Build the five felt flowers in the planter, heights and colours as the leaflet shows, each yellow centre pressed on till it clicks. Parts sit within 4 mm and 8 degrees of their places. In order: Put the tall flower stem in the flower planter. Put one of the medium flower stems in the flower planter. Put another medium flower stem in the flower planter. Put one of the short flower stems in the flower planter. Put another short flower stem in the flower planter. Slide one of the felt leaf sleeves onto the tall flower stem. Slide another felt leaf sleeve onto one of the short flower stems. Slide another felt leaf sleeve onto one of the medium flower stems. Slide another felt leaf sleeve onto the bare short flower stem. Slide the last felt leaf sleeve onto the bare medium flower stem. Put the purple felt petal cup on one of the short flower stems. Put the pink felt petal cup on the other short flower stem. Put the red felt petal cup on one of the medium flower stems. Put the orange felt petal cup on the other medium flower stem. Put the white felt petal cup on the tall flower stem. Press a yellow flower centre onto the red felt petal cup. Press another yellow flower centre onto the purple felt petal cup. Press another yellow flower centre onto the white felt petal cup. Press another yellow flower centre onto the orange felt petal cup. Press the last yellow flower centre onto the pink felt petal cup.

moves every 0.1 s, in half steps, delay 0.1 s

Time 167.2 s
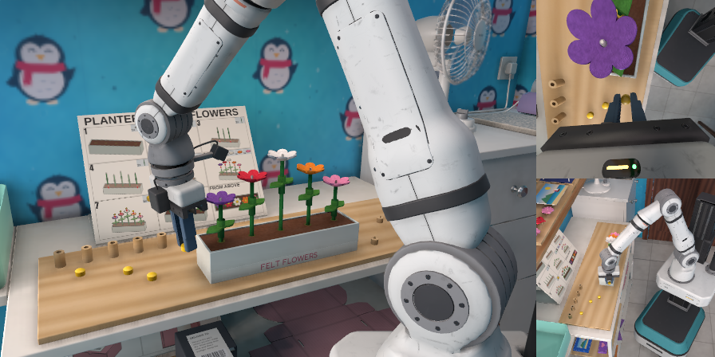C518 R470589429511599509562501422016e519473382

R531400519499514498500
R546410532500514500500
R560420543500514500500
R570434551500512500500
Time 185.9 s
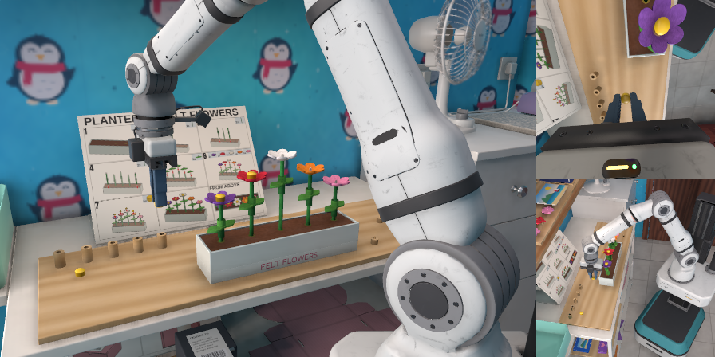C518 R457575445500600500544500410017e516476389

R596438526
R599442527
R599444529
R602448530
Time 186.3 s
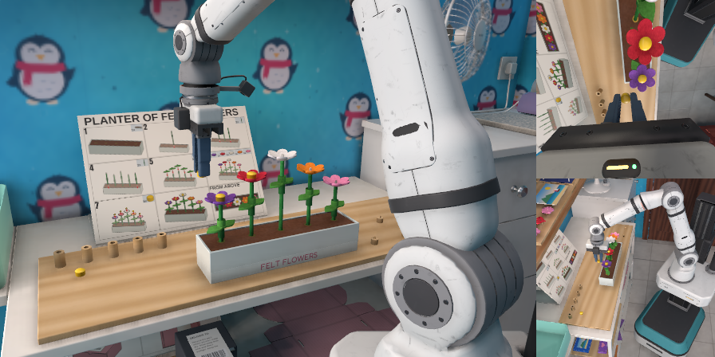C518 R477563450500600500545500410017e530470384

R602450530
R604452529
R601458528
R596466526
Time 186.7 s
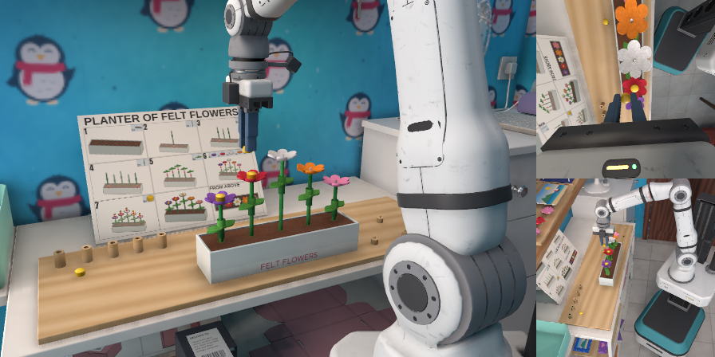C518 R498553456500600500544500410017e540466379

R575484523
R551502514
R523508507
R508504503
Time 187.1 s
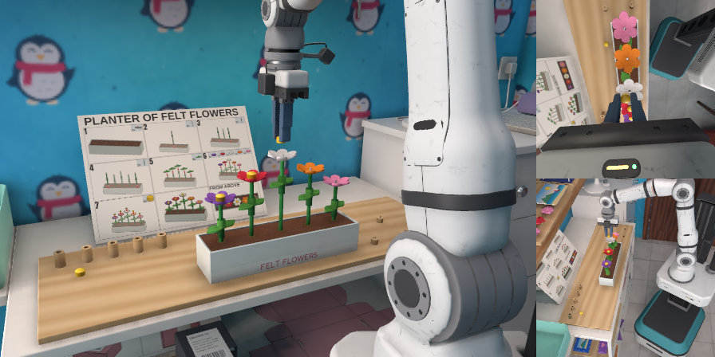C518 R512550459500600500544500410017e545465377

hold
hold
R498508490
R497518484
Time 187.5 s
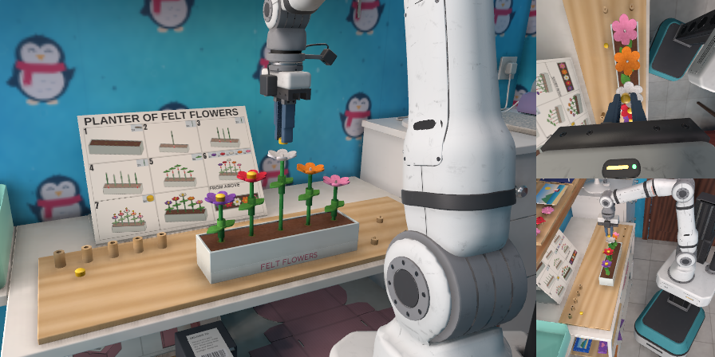C518 R512551459500600500544500410017e545465377

R496518486
R497514495
R499512498
R500510500
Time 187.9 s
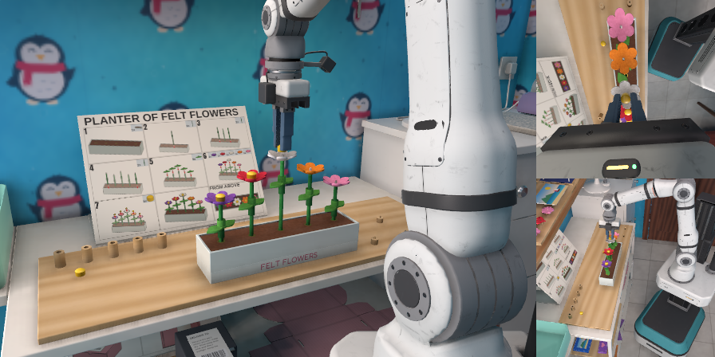C518 R512554457500600500544500410017e545465376

R500510500
R500510500
R500508500
hold
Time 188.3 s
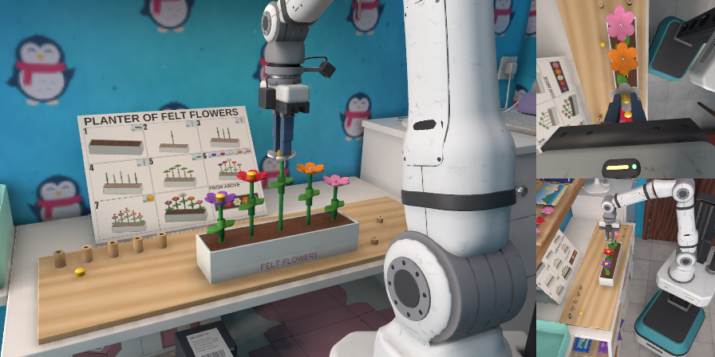C518 R512556457500600500544500410017e545465377

hold
R500506500
R500510500
R500514500
R500518500
hold
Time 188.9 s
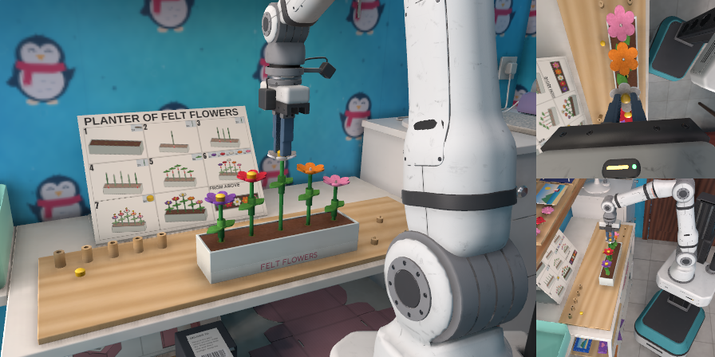C518 R512556457500600500544500410017e545465377

hold
hold
R500508500
R500500500
R500494500
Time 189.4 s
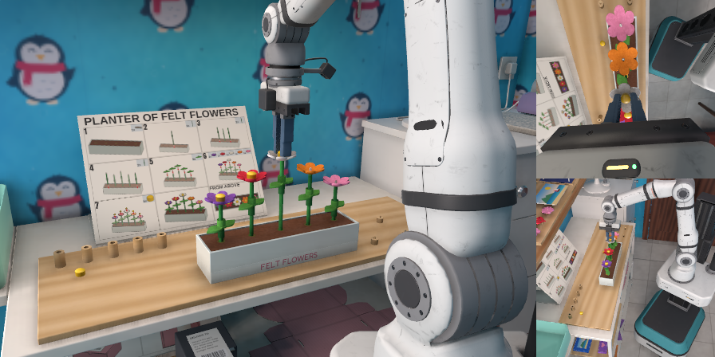C518 R512557457500600500544500410017e545465377

R500488500
hold
hold
hold
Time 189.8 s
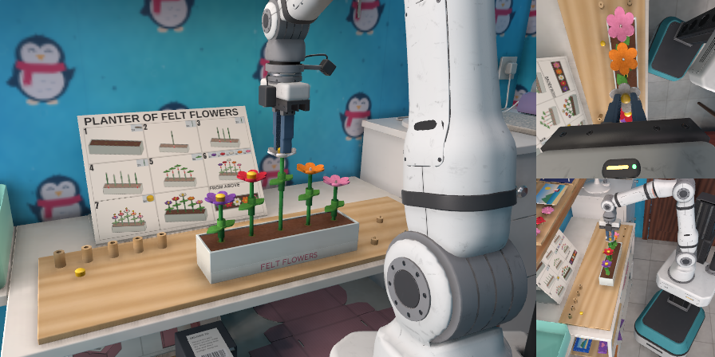C518 R512555457500600500544500410017e545465377

R500504500
R500510500
hold
hold
R500500500
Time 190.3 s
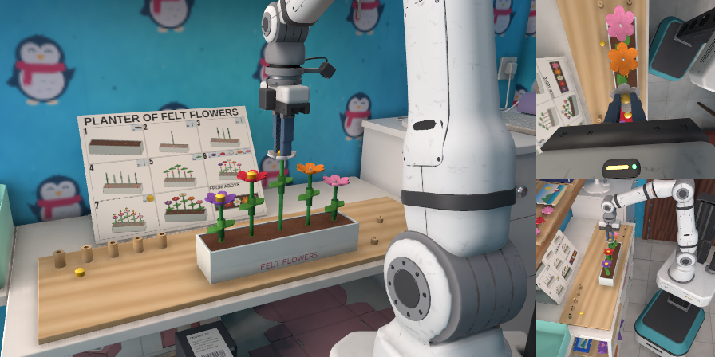C518 R512557457500600500544500410017e545465377

hold
R500500500500500500510
R500500500500500500506
hold
hold
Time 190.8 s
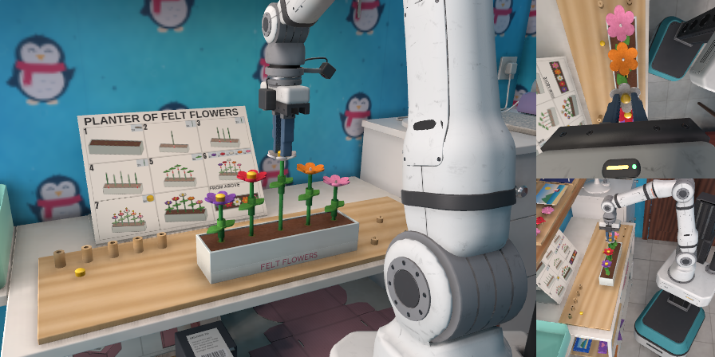C518 R512557457500600500544500410023e545465377

hold
hold
hold
hold
R496480500500500500511
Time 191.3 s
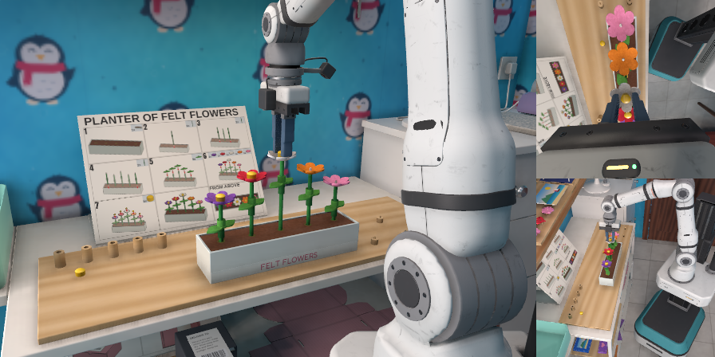C518 R512557457500600500544500410023e545465377

R488464497
R455470488
R419494483
R398520479
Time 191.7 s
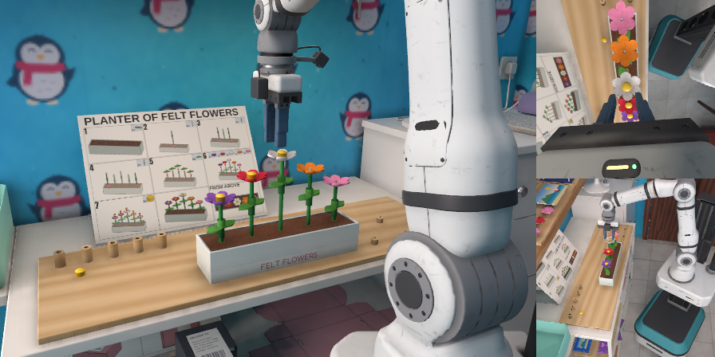C518 R506552456500600500544500410034e544465376

R395538478
R397548478
R397554478
R399556479
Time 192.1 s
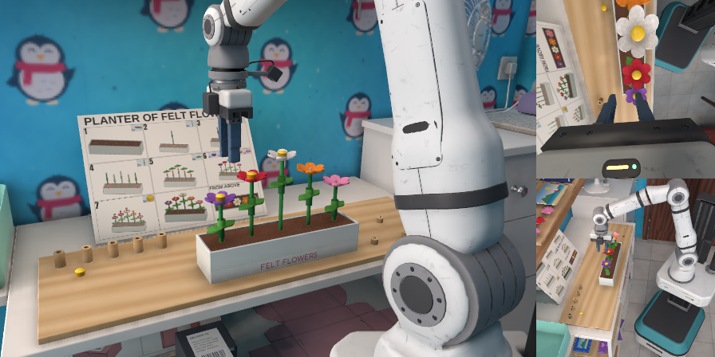C518 R484559452501600500545500410034e536467381

R399558479
R402560479
R402562479
R404562479
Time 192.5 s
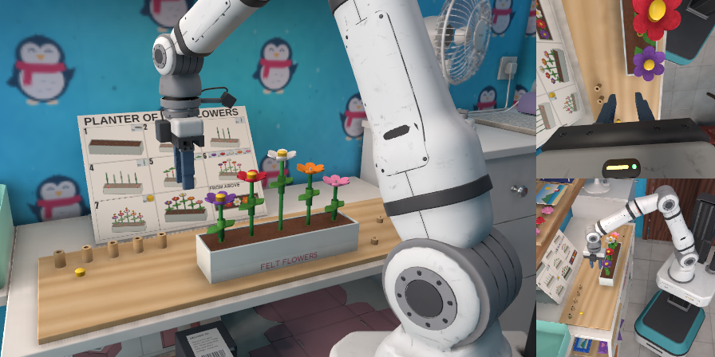C518 R464571447501600500544500410034e524472387

R402562479
R402562479
R405562480
R405562480
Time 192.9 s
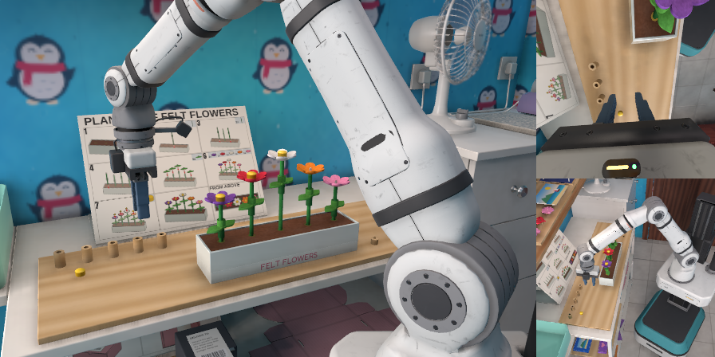C518 R446583444501600500544500410034e509481392

R405562480
R409562481
R416558482
R436548486
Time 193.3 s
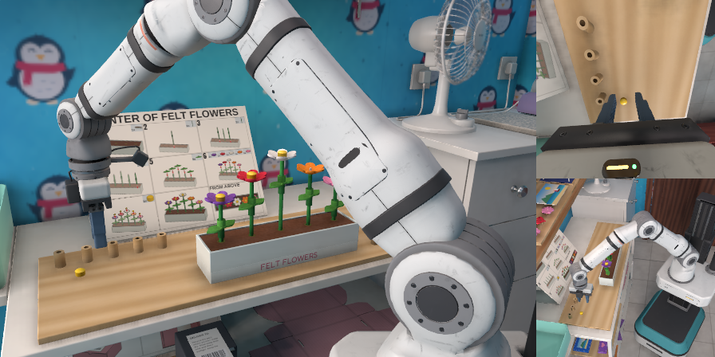C518 R425597439501600500545500410034e494492395

R458536491
R480518496
R493506499
R500500500
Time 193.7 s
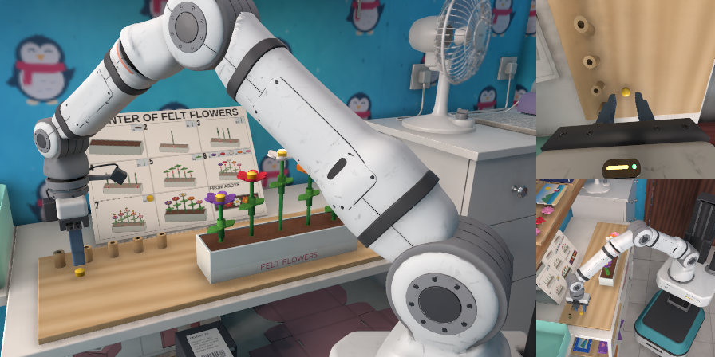C518 R417603438501600500545500410034e486500396

hold
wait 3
R503498501
hold
hold
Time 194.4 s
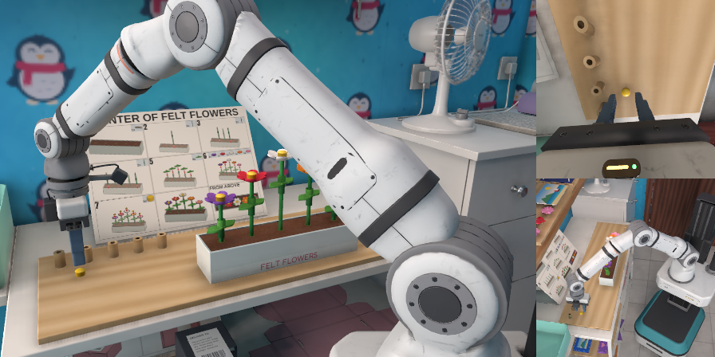C518 R417603438500600500545500410034e486500396

hold
R500516500
R500532500
R500538500
R500530500
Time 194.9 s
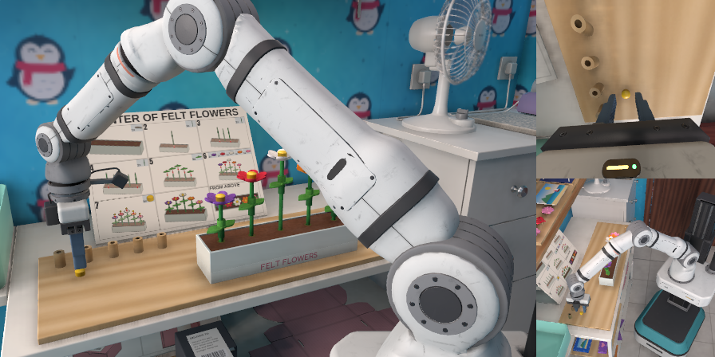C518 R417606438500600500545500410034e485501396

R500514500
hold
R500500500
R500500500500500500466
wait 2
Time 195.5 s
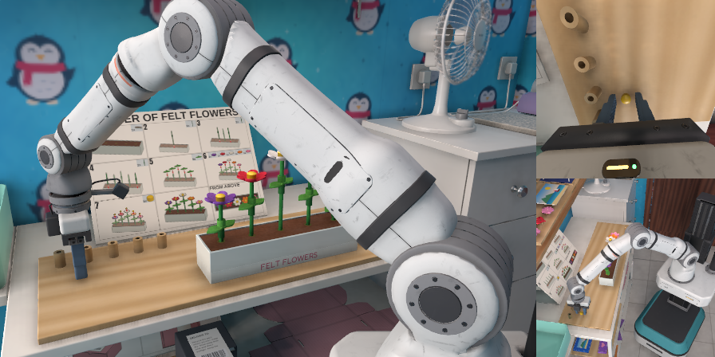C518 R417610438500600500545500410034e484503397

hold
hold
hold
hold
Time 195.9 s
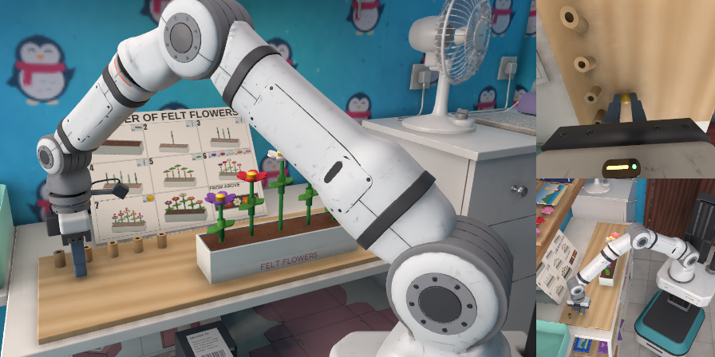C518 R417610438501600500545500410017e484503397

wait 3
R506482504
R515464508
R541452521
R566450533
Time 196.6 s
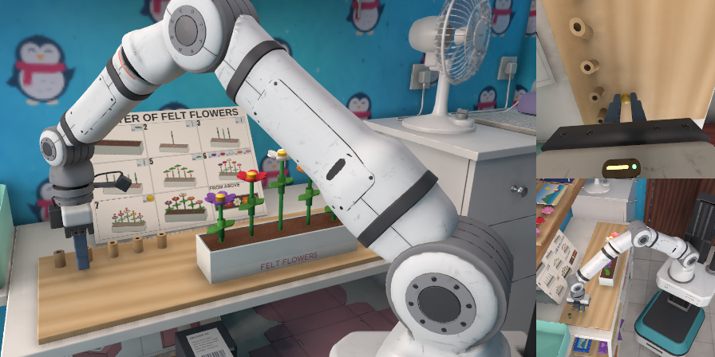C518 R419606439500600500544500410016e486501397

R584450542
R587450545
R590452546
R591454548
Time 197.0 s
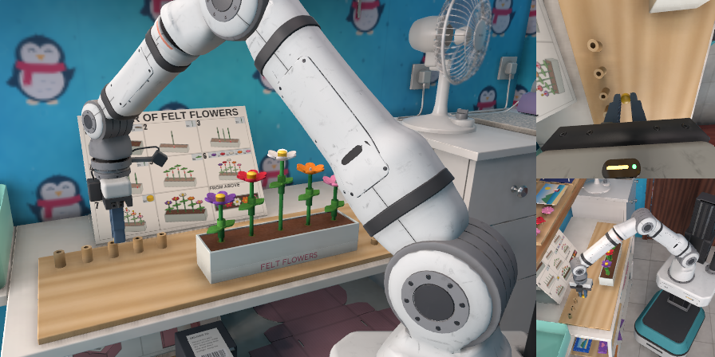C518 R436596447500600500545500410016e497491398

R591454548
R591456548
R591456548
R593458547
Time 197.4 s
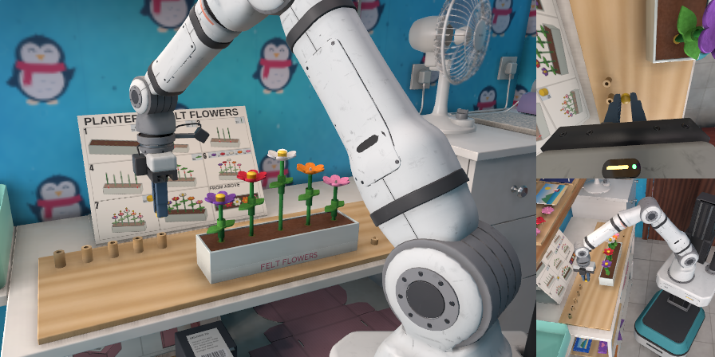C518 R455587457500600500545500410016e509484399

R592458545
R592458545
R594456545
R595456542
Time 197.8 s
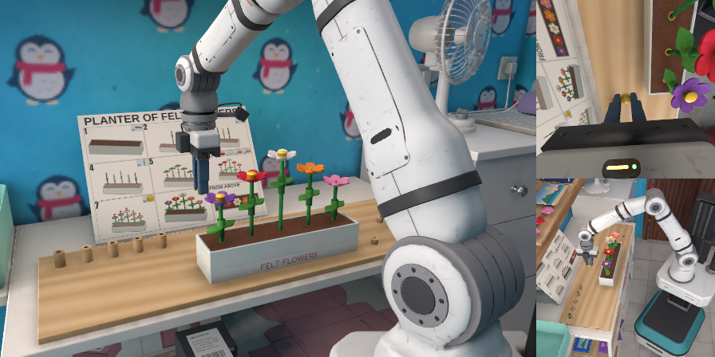C518 R473578466500600500545500410016e521479399

R596456539
R597456537
R598458531
R600458524
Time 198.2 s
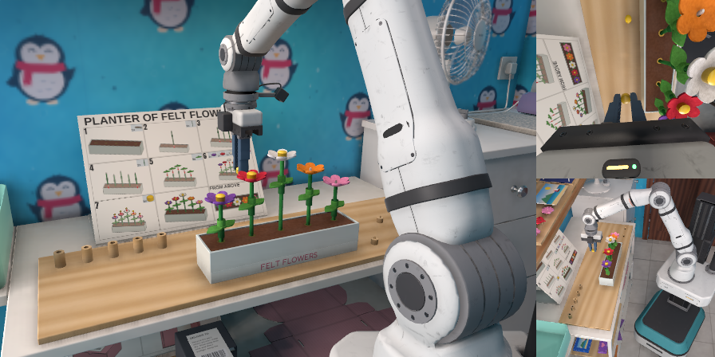C518 R493569474500600500545500410016e531475398

R600458511
R599460495
R594466474
R584474458
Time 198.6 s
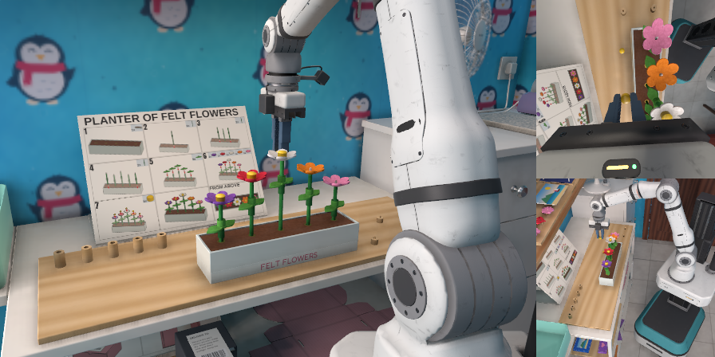C518 R514561475500600500544500410016e540471394

R563488460
R542500472
R520506486
hold
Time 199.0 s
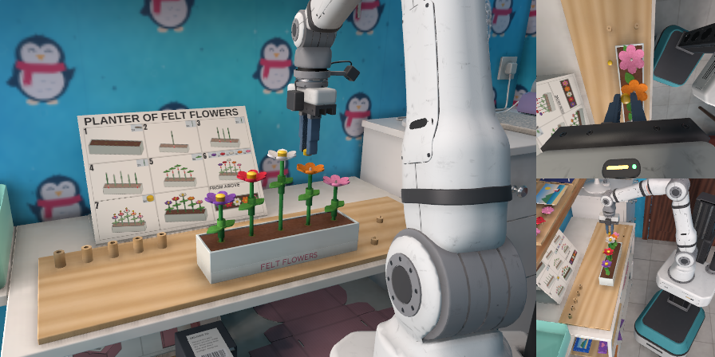C518 R525559468500600500545500410016e546467384

hold
hold
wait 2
R501508488
R502516477
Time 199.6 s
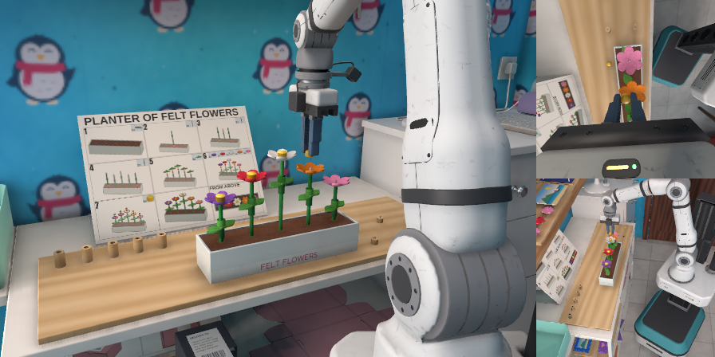C518 R526559468500600500545500410016e546467384

R502518477
R502516490
R500514500
R500512500
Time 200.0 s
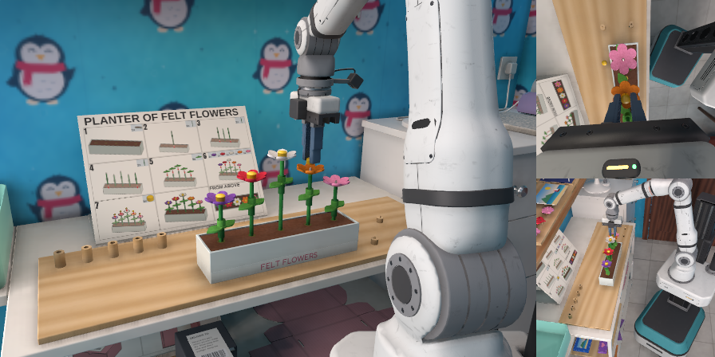C518 R526562464500600500545500410016e547466382

R500512500
R500512500
R500508500
hold
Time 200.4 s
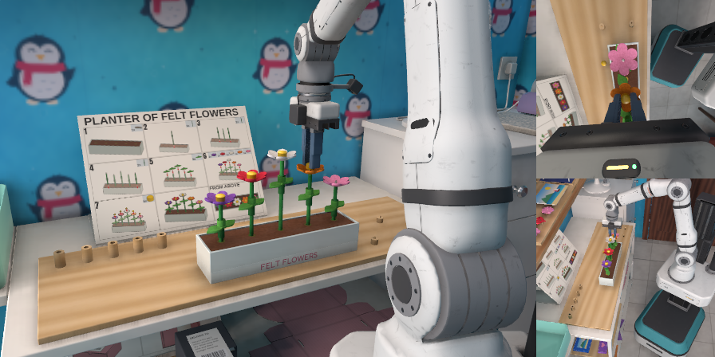C518 R526565464500600500545500410016e547467383

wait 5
R498506501
R498510501
R499514498
R499518498
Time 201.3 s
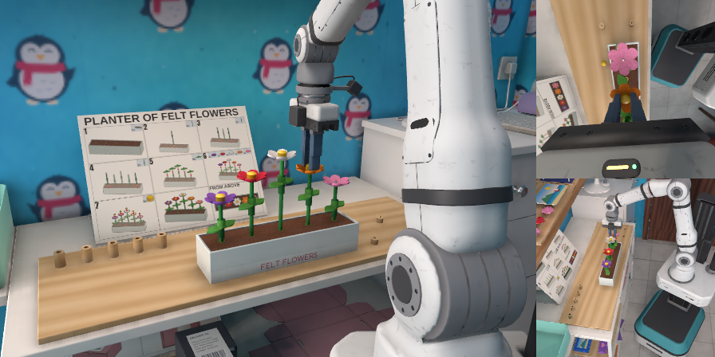C518 R526565464500600500544500410016e546467383

hold
R500516500
hold
hold
hold
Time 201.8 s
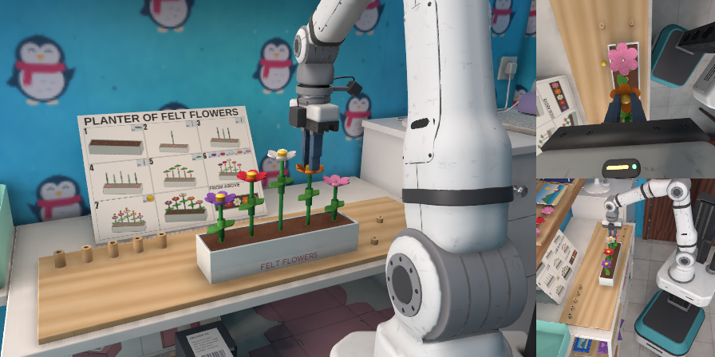C518 R526566464500600500545500410016e546467383

R500508500
R500500500
R500494500
R500488500
hold
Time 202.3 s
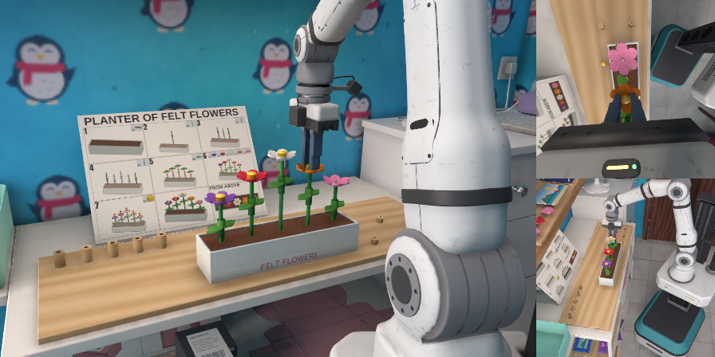C518 R526565464500600500545500410016e546467383

hold
hold
R500506500
R500510500
hold
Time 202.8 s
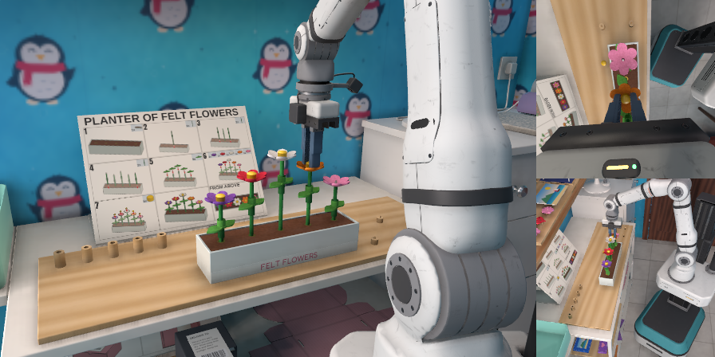C518 R526564464500600500544500410016e547467383

R500502500
R500500500
hold
R500500500500500500510
R500500500500500500507
hold
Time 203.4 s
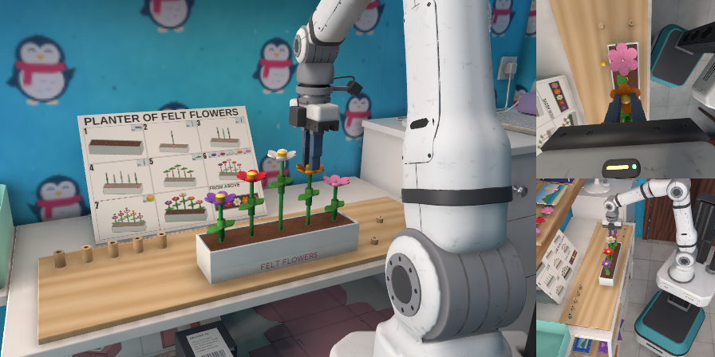C518 R526565464500600500545500410016e546467383

hold
hold
hold
R500482500500500500511
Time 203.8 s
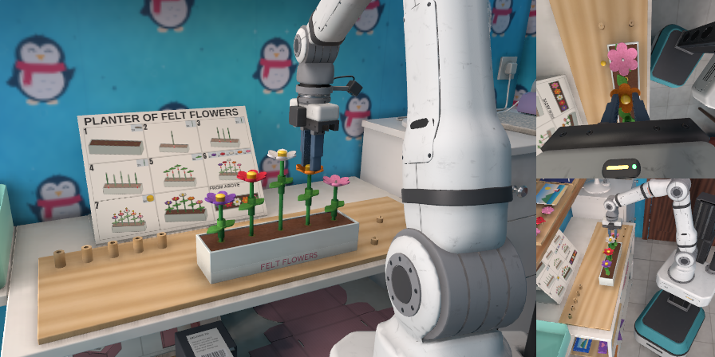C518 R526565464500600500545500410023e546467383

R500462504500502500500
R499452522502510499500
R499460540502522499500
R500484551501530497500
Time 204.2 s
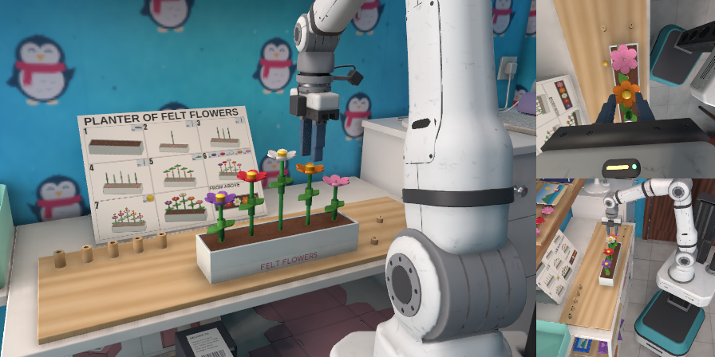C518 R526559466500600500542500409034e547466382

R500506551500534496500
R499522549500536496500
R498530547501538497500
R500534542501538497500
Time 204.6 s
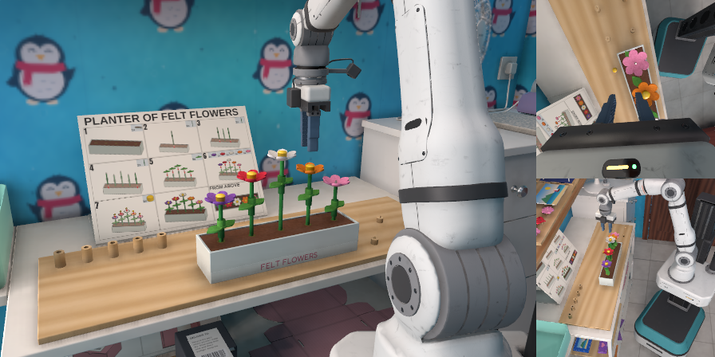C518 R526559476503600500520499402034e545469391

R501538539500536496500
R501540535500536496500
R503544530500536496500
R503548521500538496500
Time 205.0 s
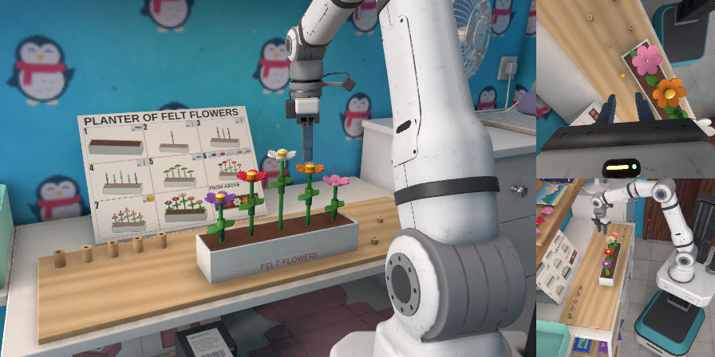C518 R526566484506600499493499400034e542474401

R503552516500538496500
R503552512501536497500
R506552508501536497500
R506554504498536496500
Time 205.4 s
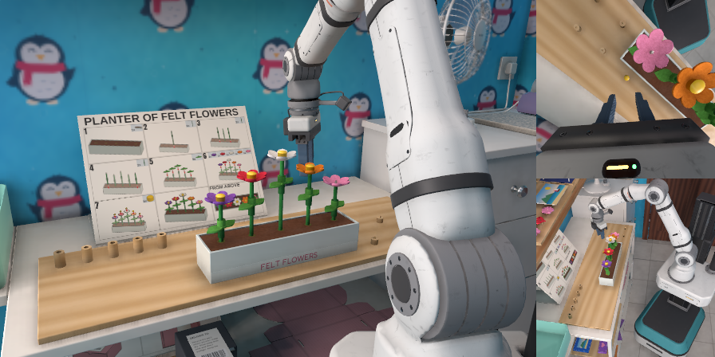C518 R527577488508600497467500406034e541478408

R504554500498538496500
R505554497498538496500
R506554493498536496500
R507558490498536496500
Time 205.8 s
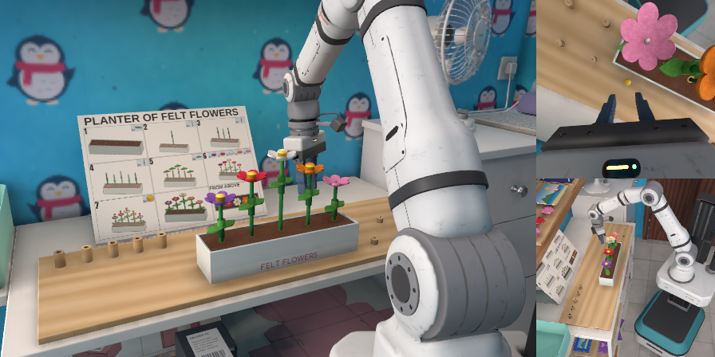C518 R528588488509599493443500418034e540482414

R506558489496534497500
R505554491497524499500
R503546492500512500500
R502528495
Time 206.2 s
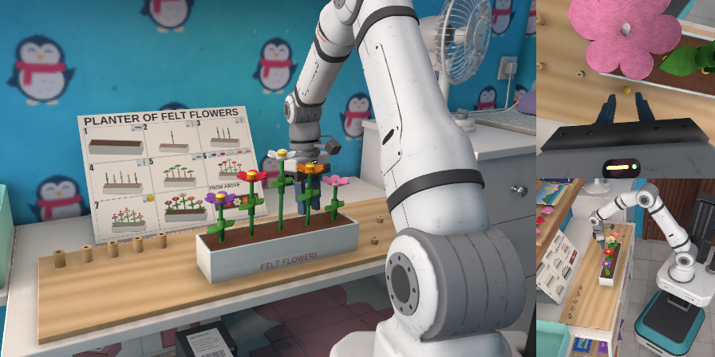C518 R529600486509599489426500433034e539487420

hold
hold
hold
R500516500
R501532502
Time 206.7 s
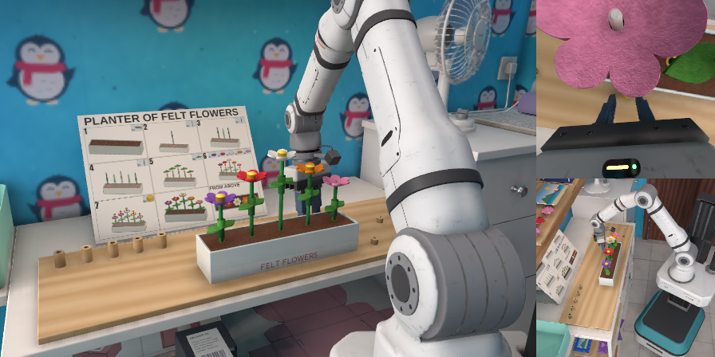C518 R529603486509599490425500434034e539487421

R503536501
R502526499
R499514498
hold
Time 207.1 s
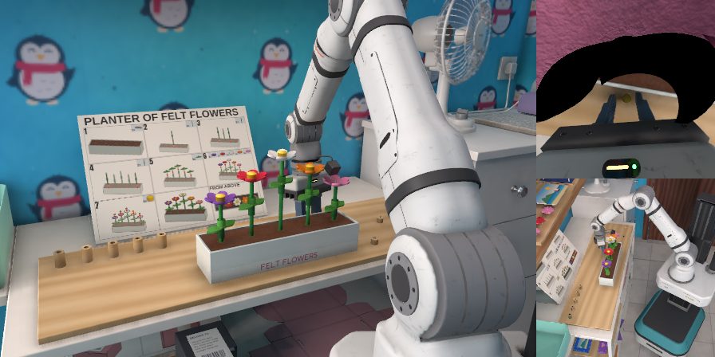C518 R530609486509599490425500434034e538490424

R500500500
R500500500500500500466
hold
hold
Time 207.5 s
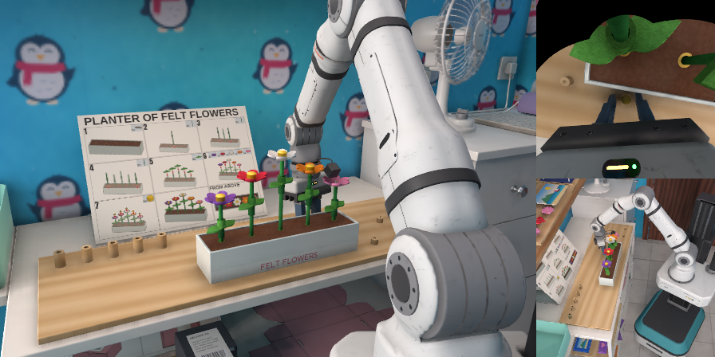C518 R529610486509599490425500434033e538490424

hold
hold
hold
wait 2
R501480502
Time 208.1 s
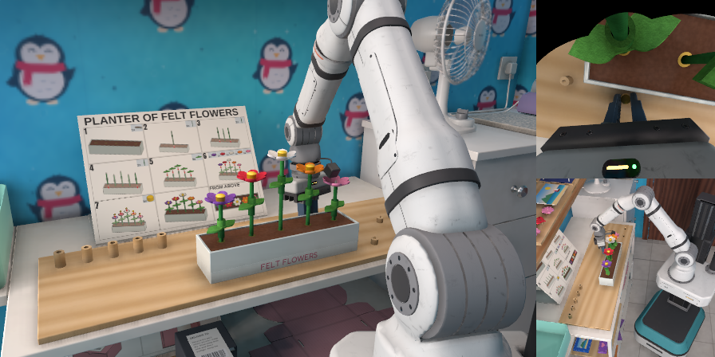C518 R529610486509599490425500434017e538490424

R499458503500498500500
R497434508500490500500
R494422511500478500500
R496416515500470500500
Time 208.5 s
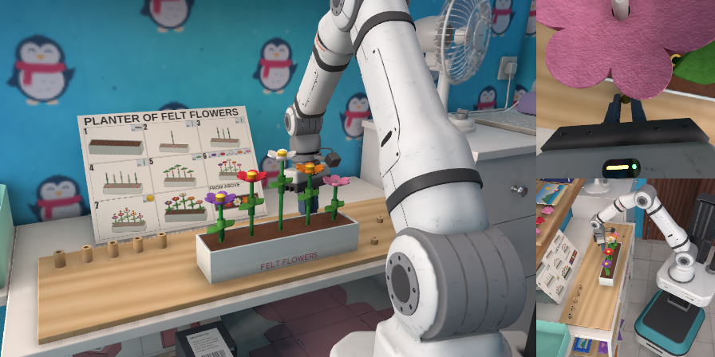C518 R529603486509599490427500432017e539488421

R498420510500464500500
R501422506500462500500
R504422500499462498500
R512422492499462498500
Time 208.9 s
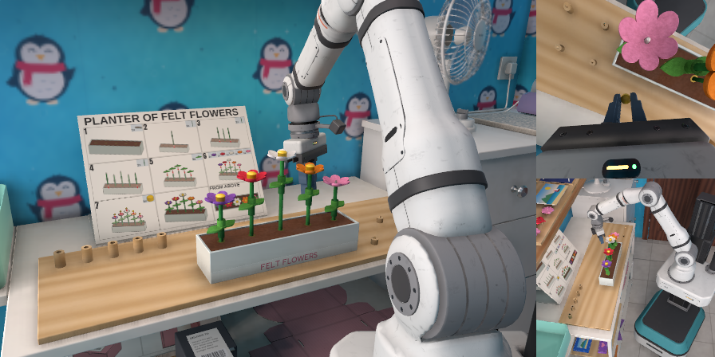C518 R529586489511599493445500416017e540482414

R518426481500462500500
R525436468500462500500
R533448458500464500500
R540462448499464498500
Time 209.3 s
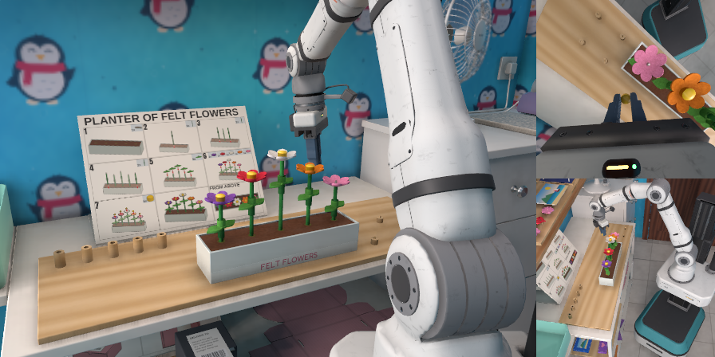C518 R532571485513599496470501405017e542476404

R543474445499466498500
R534496455500476500500
R524514471498490501500
R511516486
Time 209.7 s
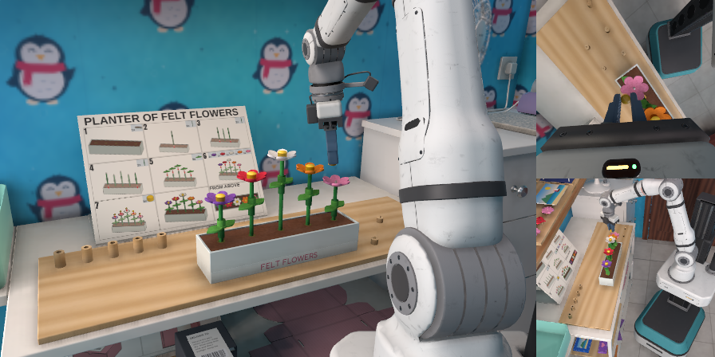C518 R540566475514599500492501400017e547470392

hold
hold
hold
R498510492
